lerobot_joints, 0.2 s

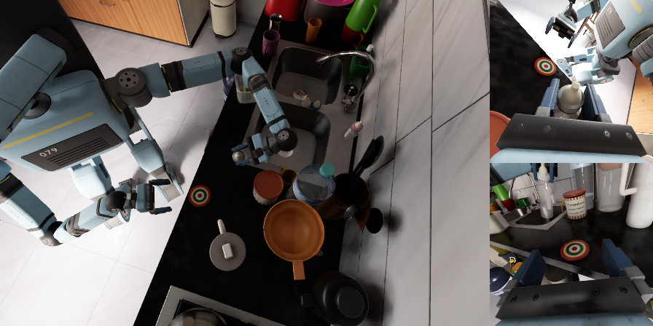R joints 35 1 -62 112 -155 38 11, 431 223 989, 32 94 -8, 95 -32 0, 94. L joints 80 85 -74 94 -24 100 -68, 457 508 1101, -28 -87 -40, -94 15 32, 40. Torso joints 224. Camera 768 356 1871, -33 19 -92, 47 88 1
{"right_j1.pos": 35.0, "right_j2.pos": 1.4, "right_j3.pos": -61.8, "right_j4.pos": 111.7, "right_j5.pos": -155.0, "right_j6.pos": 38.1, "right_j7.pos": 10.8, "right_grip.pos": 100, "left_j1.pos": 79.6, "left_j2.pos": 84.5, "left_j3.pos": -74.4, "left_j4.pos": 93.7, "left_j5.pos": -24.0, "left_j6.pos": 100.2, "left_j7.pos": -68.4, "left_grip.pos": 42, "t1.pos": 224.1}

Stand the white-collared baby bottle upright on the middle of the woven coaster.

{"right_j1.pos": 35.9, "right_j2.pos": 0.9, "right_j3.pos": -62.4, "right_j4.pos": 110.6, "right_j5.pos": -155.3, "right_j6.pos": 37.5, "right_j7.pos": 11.5, "right_grip.pos": 100, "left_j1.pos": 84.6, "left_j2.pos": 81.8, "left_j3.pos": -80.1, "left_j4.pos": 97.5, "left_j5.pos": -20.5, "left_j6.pos": 97.1, "left_j7.pos": -73.5, "left_grip.pos": 36, "t1.pos": 220.7}
